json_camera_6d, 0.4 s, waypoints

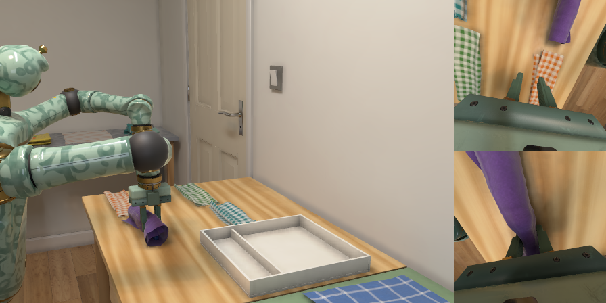R -217 214 1366, 0 98 21, 92 -8 39, 26. L -273 67 1577, 4 99 12, -92 8 -39, 30. Base. Camera 521, -1 -98 -21
{"right": {"position": [-0.217, 0.214, 1.366], "rotation": [-0.393, -0.195, 0.898, 0.919, -0.081, 0.385], "gripper": 0.026}, "left": {"position": [-0.273, 0.067, 1.577], "rotation": [0.400, 0.091, -0.912, -0.916, 0.083, -0.393], "gripper": 0.030}, "base": [0.000, 0.000, 0.000]}

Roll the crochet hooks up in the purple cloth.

{"right": {"position": [-0.218, 0.212, 1.366], "rotation": [-0.393, -0.195, 0.898, 0.919, -0.080, 0.385], "gripper": 0.022}, "left": {"position": [-0.273, 0.067, 1.577], "rotation": [0.400, 0.091, -0.912, -0.916, 0.083, -0.393], "gripper": 0.030}, "base": [0.000, 0.000, 0.000]}
